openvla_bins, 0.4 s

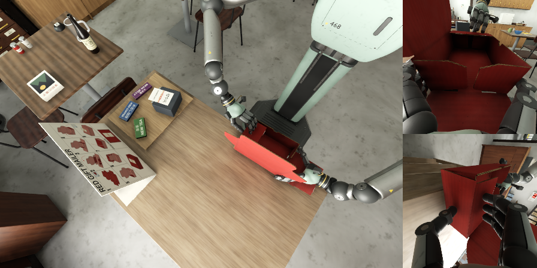R 214 -25 881, 58 76 30, 55 -10 -83, 50, tips 0 -35 145, 23 32 146, 0 33 146, -23 33 146. L 387 122 851, -78 -47 42, 60 -76 26, 126, tips 0 93 132, 23 -93 135, 0 -88 137, -23 -85 138. Base. Camera 894, -6 -36 -93

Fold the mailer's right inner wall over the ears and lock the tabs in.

129 129 129 134 122 133 82 128 132 128 128 128 128 128 124 128 128 125 128 128 128 128 128 128 128 255 128 122 131 128 132 130 128 131 130 128 133 131 128 128 128
